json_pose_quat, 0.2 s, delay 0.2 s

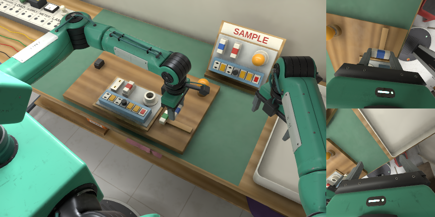R 604 -361 218, 0 1 -100, -28 -96 -1, 110. L 527 -78 114, 2 0 -100, -98 -18 -2, 53. Camera 68 -448 942, 43 40 -81, 64 -77 -4
{"right": {"position": [0.604, -0.361, 0.218], "rotation": [0.003, -0.990, 0.140, 0.001], "gripper": 0.110}, "left": {"position": [0.527, -0.078, 0.114], "rotation": [0.007, -0.769, 0.639, -0.004], "gripper": 0.053}}

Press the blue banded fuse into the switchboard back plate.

{"right": {"position": [0.604, -0.361, 0.219]}, "left": {"position": [0.522, 0.028, 0.118], "rotation": [0.006, -0.769, 0.639, -0.002], "gripper": 0.043}}
